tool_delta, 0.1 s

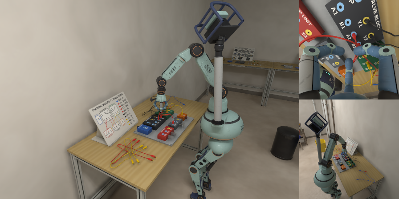R 89 696 1409, 0 100 0, -2 0 100, 23, tips 0 -20 132, 17 10 133, -17 9 133. Base. Camera 1661, 0 39 92, 100 0 0

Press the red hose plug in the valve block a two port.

R509505507500500544501t500500500i500500500m500500500 B500500500
